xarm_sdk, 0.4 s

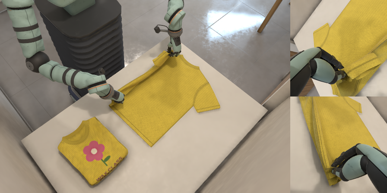R 418 -153 51, -36 0 -93, 76 58 -29, 0, tips 12 36 103, 19 44 104, 3 45 104. L 428 190 113, -36 0 -93, -93 9 36, 0, tips 13 -36 103, 17 -47 105, 3 -43 103. Base. Camera 861 -428 996, -33 36 -87, 69 73 4
right.set_servo_cartesian([417.6, -153.1, 51.2, -162.6, -11.9, 123.4])
right.set_gripper_position(0)
right.move_thumb(12.2, 36.0, 102.6)
right.move_index(18.8, 44.5, 104.5)
right.move_middle(3.1, 45.4, 103.8)
left.set_servo_cartesian([428.0, 189.9, 113.4, 158.9, -1.7, -94.6])
left.set_gripper_position(0)
left.move_thumb(12.7, -35.8, 103.1)
left.move_index(16.8, -46.9, 105.0)
left.move_middle(3.0, -43.3, 103.1)
base.move(0.0, 0.0, 0.0)

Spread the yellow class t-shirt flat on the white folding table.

right.set_servo_cartesian([433.9, -153.6, 46.3, -158.8, -14.4, 122.6])
right.move_thumb(16.5, 60.1, 89.5)
right.move_index(15.8, 27.0, 95.3)
right.move_middle(3.6, 38.7, 100.3)
left.set_servo_cartesian([467.5, 191.6, 95.1, 154.3, -2.1, -94.5])
left.move_thumb(16.8, -61.0, 89.3)
left.move_index(16.7, -27.7, 95.6)
left.move_middle(4.0, -37.8, 100.4)
